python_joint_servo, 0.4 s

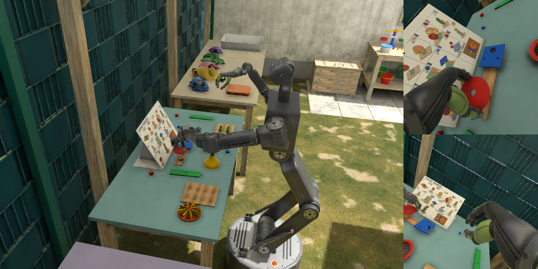R joints 5 57 39 114 81 -78 2, 432 -425 371, 38 27 -89, 90 12 42, 12, tips 15 33 124, 24 60 126, 6 61 125, -10 40 66, -21 39 60. L joints 74 10 -95 58 76 -39 8, 605 -38 81, 0 0 -100, -70 71 0, 84, tips 15 2 124, 24 -96 126, 6 -96 125, -10 -42 57, -22 -42 51. Torso joints 463. Base. Camera 93 1681 1282, 18 -84 -52, -97 -22 2
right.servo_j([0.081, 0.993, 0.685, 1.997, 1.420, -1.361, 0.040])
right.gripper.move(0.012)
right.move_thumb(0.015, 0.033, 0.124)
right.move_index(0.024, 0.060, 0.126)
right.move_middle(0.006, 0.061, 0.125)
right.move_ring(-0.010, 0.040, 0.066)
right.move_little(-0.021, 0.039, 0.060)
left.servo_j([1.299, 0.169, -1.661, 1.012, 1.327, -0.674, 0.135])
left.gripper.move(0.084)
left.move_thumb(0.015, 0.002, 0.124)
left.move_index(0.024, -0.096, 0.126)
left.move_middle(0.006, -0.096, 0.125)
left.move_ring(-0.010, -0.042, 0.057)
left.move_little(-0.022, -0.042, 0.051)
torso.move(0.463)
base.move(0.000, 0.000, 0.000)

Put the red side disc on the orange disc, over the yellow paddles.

right.move_thumb(0.016, 0.034, 0.124)
right.move_index(0.024, 0.059, 0.126)
right.move_ring(-0.010, 0.040, 0.065)
left.servo_j([1.297, 0.186, -1.661, 1.034, 1.324, -0.674, 0.136])
left.gripper.move(0.069)
left.move_thumb(0.016, -0.018, 0.125)
left.move_index(0.023, -0.084, 0.127)
left.move_middle(0.006, -0.087, 0.125)
left.move_little(-0.021, -0.042, 0.051)
